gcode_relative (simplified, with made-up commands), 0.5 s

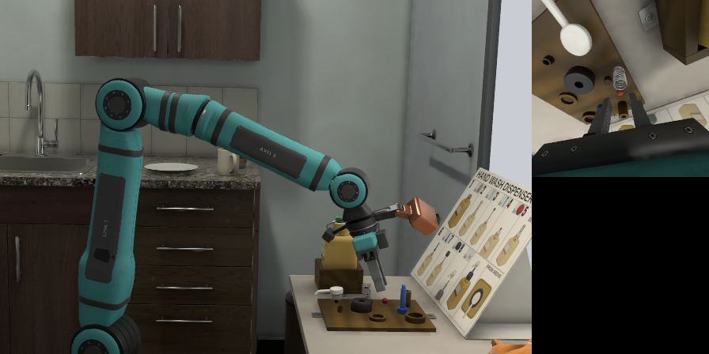R 582 -401 56, 27 -21 -94, 61 79 0, 31. Camera -359 -1790 549, 42 89 -16, 91 -42 3

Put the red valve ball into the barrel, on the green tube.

G91 G1 X6.8 Y-4.5 Z-20.5
